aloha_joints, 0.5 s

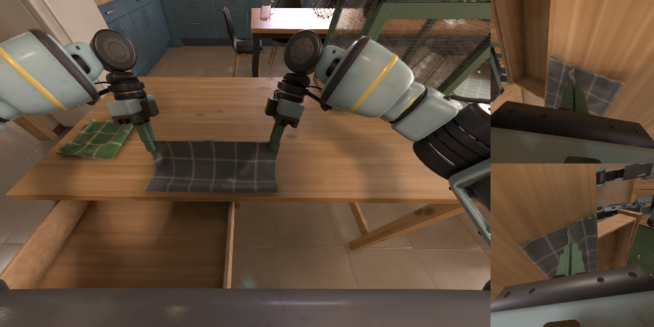R joints 119 22 -76 77 108 -101 -28, 528 -72 875, -36 23 -90, -93 1 37, 2. L joints 127 40 -88 80 111 -107 -47, 531 253 873, -38 -10 -92, 92 -1 -38, 2. Torso joints 296. Base. Head 0 52. Camera 223 0 1190, 62 0 -79, 0 -100 0
[2.208, 0.705, -1.540, 1.390, 1.934, -1.867, -0.813, 0.02, 2.073, 0.377, -1.320, 1.343, 1.890, -1.766, -0.484, 0.02, 0.296, 0.000, 0.000, 0.000, 0.001, 0.907]

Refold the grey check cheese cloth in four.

[2.166, 0.596, -1.560, 1.167, 1.905, -1.898, -0.929, 0.02, 2.063, 0.291, -1.361, 1.110, 1.891, -1.792, -0.629, 0.01, 0.296, 0.000, 0.000, 0.000, 0.001, 0.907]
